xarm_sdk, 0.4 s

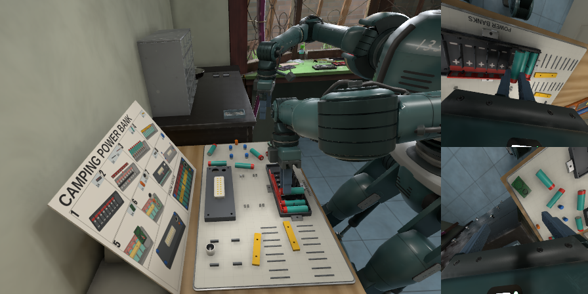R 353 -312 136, 0 0 -100, 35 94 0, 110. L 362 40 56, -1 28 -96, 1 96 28, 17. Base. Camera 530 539 499, 0 -86 -52, -100 3 -5
right.set_servo_cartesian([353.5, -312.3, 136.5, -179.9, -0.2, 159.6])
right.set_gripper_position(850)
left.set_servo_cartesian([362.0, 40.3, 55.9, 163.8, -0.6, 179.3])
left.set_gripper_position(131)
base.move(0.0, 0.0, 0.0)

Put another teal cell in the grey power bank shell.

left.set_servo_cartesian([362.4, 40.9, 39.0, 164.1, -0.2, 179.4])
left.set_gripper_position(0)
